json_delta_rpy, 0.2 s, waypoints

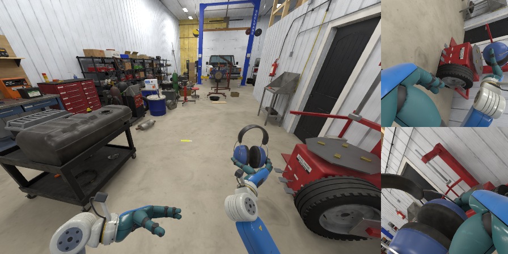R 568 -251 1178, 100 0 0, 0 -100 0, 96, tips 15 -22 117, 21 114 116, 4 113 121. L 342 58 1150, -23 -97 12, -72 25 64, 96, tips 15 12 123, 21 -106 124, 4 -106 125. Base. Head 0 27. Camera 145 1 1545, 89 0 -46, 0 -100 0

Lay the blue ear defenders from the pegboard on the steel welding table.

{"right": {"position": {"x": -1.1, "y": -0.2, "z": 0.9}, "rotation": {"roll": 0.0, "pitch": -0.1, "yaw": 0.0}, "thumb": {"thumb_x": -0.6, "thumb_y": 25.0, "thumb_z": 7.0}, "index": {"index_x": -0.6, "index_y": -13.1, "index_z": 3.4}, "middle": {"middle_x": 1.0, "middle_y": -18.4, "middle_z": 3.0}}, "left": {"position": {"x": -1.1, "y": -0.2, "z": 0.4}, "rotation": {"roll": 0.1, "pitch": -0.1, "yaw": 0.0}}, "base": {"forward": 65.9, "left": -6.7, "turn_left": -1.6}}
